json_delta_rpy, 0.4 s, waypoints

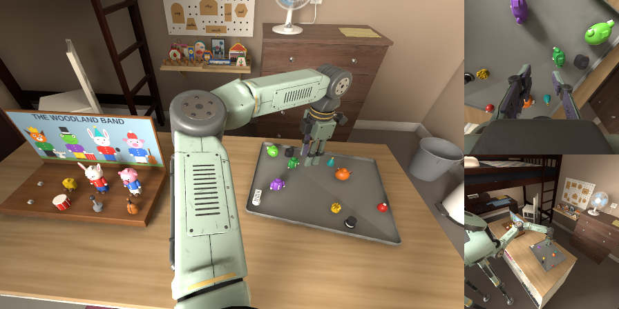R 784 -189 875, -1 0 -100, 95 30 -1, 39. Base. Head 5 42. Camera 239 7 1352, 74 6 -67, 9 -100 0

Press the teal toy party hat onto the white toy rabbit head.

{"arm": {"position": {"x": 51.2, "y": -103.8, "z": -13.8}, "rotation": {"roll": 0.0, "pitch": -0.4, "yaw": 4.5}}, "base": {"forward": -0.1, "left": -0.2, "turn_left": 0.0}, "head": {"pan": 0.1, "tilt": 0.0}}
